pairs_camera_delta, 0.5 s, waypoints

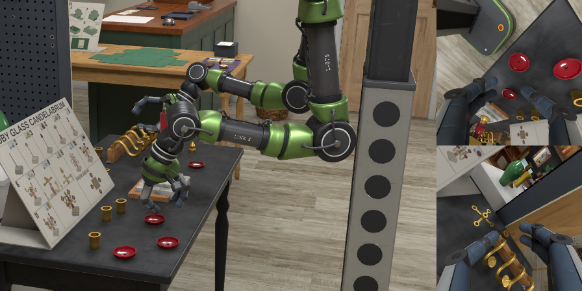R -250 -86 2069, -95 30 12, -26 -93 26, 32, tips 0 -25 146, 12 24 146, -12 24 147. L -125 140 1569, 7 75 65, -88 35 -31, 37, tips 0 28 145, 12 -27 147, -12 -27 147. Base. Camera 1491, 3 -95 -32

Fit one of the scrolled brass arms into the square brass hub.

R: position x=-36 y=+21 z=+51 rotation rx=-30.4 ry=+28.5 rz=+10.1 grip=+1 index index_x=+0 index_y=+0 index_z=+0 middle middle_x=+0 middle_y=+0 middle_z=+0 | L: position x=+0 y=+0 z=+0 grip=-1 thumb thumb_x=+0 thumb_y=-1 thumb_z=-1 index index_x=+0 index_y=+0 index_z=+0 middle middle_x=+0 middle_y=+0 middle_z=+0 | base forward=+0 left=+0 turn_left=+0.0
